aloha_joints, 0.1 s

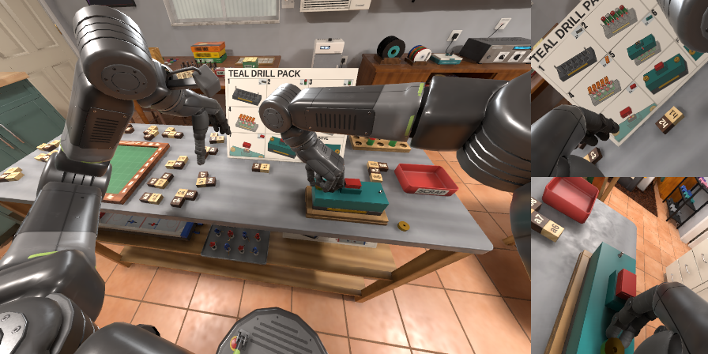R joints 117 -4 -107 75 107 -115 168, 462 -2 57, 0 0 -100, -9 -100 0, 19, tips 15 30 125, 24 64 125, 7 63 125, -10 40 66, -22 39 59. L joints 80 53 -31 127 72 -115 54, 420 256 167, -1 0 -100, -100 0 1, 96, tips 15 12 123, 21 -106 124, 4 -106 125, -13 -107 122, -28 -104 102. Torso joints 209. Base. Head 18 40. Camera 136 29 413, 64 24 -73, 31 -95 -4
[1.394, 0.931, -0.537, 2.219, 1.252, -2.014, 0.937, 1.00, 0.015, 0.012, 0.123, 0.021, -0.106, 0.124, 0.004, -0.106, 0.125, -0.013, -0.107, 0.122, -0.028, -0.104, 0.102, 2.045, -0.078, -1.872, 1.307, 1.869, -1.999, 2.929, 0.20, 0.015, 0.030, 0.125, 0.024, 0.064, 0.125, 0.007, 0.063, 0.125, -0.010, 0.040, 0.066, -0.022, 0.039, 0.059, 0.209, 0.000, 0.000, 0.000, 0.314, 0.700]

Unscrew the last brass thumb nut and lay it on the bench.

[1.389, 0.929, -0.533, 2.220, 1.249, -2.017, 0.936, 1.00, 0.015, 0.012, 0.123, 0.021, -0.106, 0.124, 0.004, -0.106, 0.125, -0.013, -0.107, 0.122, -0.028, -0.104, 0.102, 2.074, -0.011, -1.846, 1.521, 1.678, -1.904, 2.661, 0.02, 0.016, 0.046, 0.119, 0.023, 0.055, 0.124, 0.006, 0.053, 0.122, -0.010, 0.040, 0.064, -0.021, 0.039, 0.057, 0.210, 0.000, 0.000, 0.000, 0.314, 0.700]
